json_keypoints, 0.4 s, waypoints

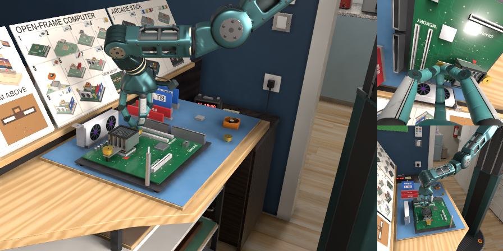R 531 -95 91, 0 0 -100, 66 75 0, 2, tips 0 -8 153, 7 4 153, -10 6 152. Base. Camera 478 946 563, -8 -91 -41, -100 5 7
{"arm": {"points": [530.7, -94.8, 211.4, 523.4, -103.5, 91.5, 538.1, -86.9, 91.4], "thumb": [0.0, -8.2, 153.0], "index": [7.1, 4.1, 153.1], "middle": [-10.1, 5.8, 152.3]}, "base": [0.0, 0.0, 0.000]}

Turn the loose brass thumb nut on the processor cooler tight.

{"arm": {"points": [530.0, -94.0, 211.9, 524.9, -103.2, 92.0, 535.3, -85.5, 91.9], "thumb": [0.0, -3.6, 152.2], "index": [2.6, 1.6, 151.9], "middle": [-4.8, 2.9, 152.5]}}
